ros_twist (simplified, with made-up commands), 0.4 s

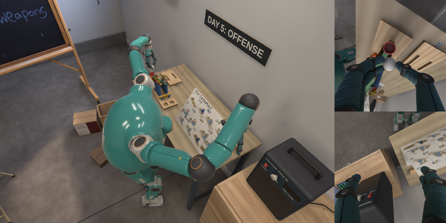R 453 -239 429, 0 0 -100, 0 100 0, 126, tips 0 -75 146, 12 74 147, -12 74 147. L 103 739 154, 14 -39 -91, 71 69 -18, 23, tips 0 20 146, 12 -20 147, -12 -20 147. Base. Camera 104 -731 1204, 6 66 -75, 100 -9 -1

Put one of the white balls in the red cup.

right_twist: {linear: {x: 0.000, y: 0.000, z: 0.000}, angular: {x: 0.00, y: 0.00, z: 0.00}}
right_gripper: {position: 0.126}
right_thumb: {thumb_x: 0.000, thumb_y: 0.000, thumb_z: 0.000}
right_index: {index_x: 0.000, index_y: 0.000, index_z: 0.000}
right_middle: {middle_x: 0.000, middle_y: 0.000, middle_z: 0.000}
left_twist: {linear: {x: -0.028, y: 0.021, z: -0.042}, angular: {x: -0.03, y: 0.05, z: 0.14}}
left_gripper: {position: 0.008}
left_thumb: {thumb_x: 0.000, thumb_y: 0.000, thumb_z: 0.000}
left_index: {index_x: 0.000, index_y: 0.000, index_z: 0.000}
left_middle: {middle_x: 0.000, middle_y: 0.000, middle_z: 0.000}
cmd_vel: {linear: {x: 0.000, y: 0.000}, angular: {z: 0.000}}
